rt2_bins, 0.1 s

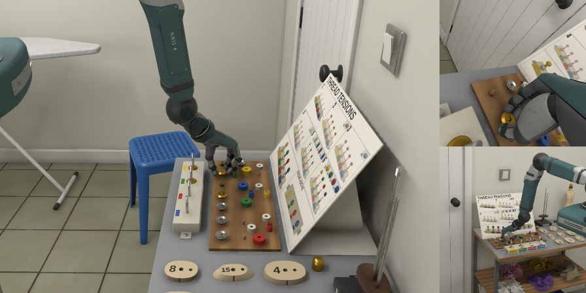R 580 118 25, 0 0 -100, 98 19 0, 19, tips 15 29 124, 22 62 126, 4 64 125. Camera 329 -836 615, 22 86 -46, 97 -25 0

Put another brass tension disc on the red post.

0 124 124 135 128 128 128 245 128 128 128 128 128 128 128 127 128
